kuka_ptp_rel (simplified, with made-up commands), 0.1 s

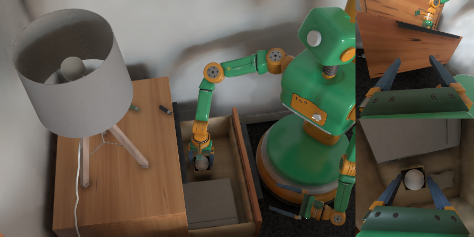R joints 73 51 -111 78 -94 48 -2, 389 -263 273, 9 6 -99, 53 -85 0, 68. L joints 10 3 31 36 77 -93 62, 318 49 286, 34 -94 -7, -89 -35 29, 80. Torso joints 313. Camera 976 312 1826, -36 -42 -83, -68 73 -7

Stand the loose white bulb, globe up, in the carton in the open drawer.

R: PTP_REL {A1 1.89, A2 1.50, A3 0.26, A4 2.59, A5 -0.24, A6 1.89, A7 0.80}
R: GRIP(69.0)
